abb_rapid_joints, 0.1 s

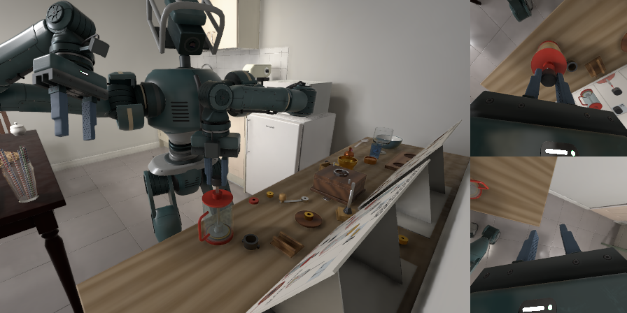R joints 122 78 -83 129 -86 105 5, 365 -334 333, 44 -14 -89, 61 -68 41, 42. L joints 91 4 -83 92 -88 96 -132, 390 -64 176, -1 -1 -100, 64 77 -1, 27. Torso joints 364. Base. Camera 864 -291 446, -80 47 -37, 51 86 0
T_ROB_R: MoveAbsJ [122.4,77.7,-83.5,129.4,-86.0,105.1,5.1], vmax, fine, tool0;
T_ROB_R: g_MoveTo 42.1;
T_ROB_L: MoveAbsJ [91.1,4.4,-83.3,91.9,-88.0,96.5,-132.0], vmax, fine, tool0;
T_ROB_L: g_MoveTo 26.6;
Set_torso [364.0];
Set_base [0.0,0.0,0.0];

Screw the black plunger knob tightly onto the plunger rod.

T_ROB_R: MoveAbsJ [122.5,77.6,-83.4,129.3,-86.0,105.2,5.1], vmax, fine, tool0;
T_ROB_L: MoveAbsJ [91.2,4.5,-83.4,92.0,-88.0,96.4,-130.3], vmax, fine, tool0;
T_ROB_L: g_MoveTo 0.0;
Set_base [-0.2,0.0,0.0];
